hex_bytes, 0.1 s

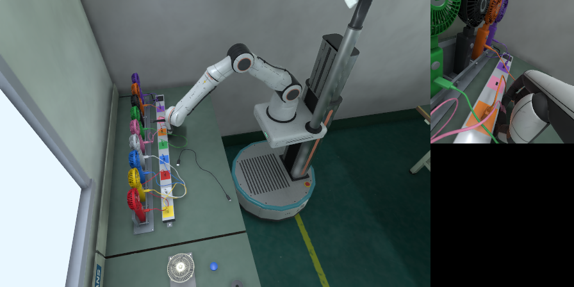R -284 1129 1049, -17 99 4, -12 -6 99, 0, tips 24 51 154, 26 83 156, 9 63 89, -15 60 80, -31 59 73. Base. Camera 1137, -1 77 64, 100 1 0

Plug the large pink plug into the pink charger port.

7E780A7A8800800800FFF800800800800800800800800800800800800800800800800800800
